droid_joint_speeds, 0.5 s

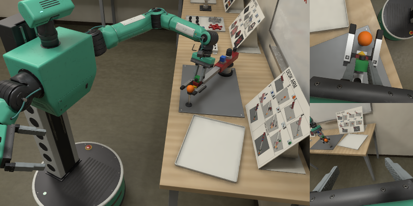R joints 4 60 50 126 -68 89 -3, 405 -415 348, 62 65 -44, 67 -73 -12, 110. L joints 103 67 -101 90 -68 88 -78, 581 426 153, -6 -29 -95, -98 19 0, 27. Torso joints 546. Base. Camera 930 -722 938, -36 69 -63, 88 47 1

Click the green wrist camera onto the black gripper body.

[0.00, 0.00, 0.00, 0.00, 0.00, 0.00, 0.00, 0.00, 0.00, 0.00, 0.00, 0.01, 0.00, 0.00, 0.01, 0.61, 0.001, 0.000, 0.000, 0.000]
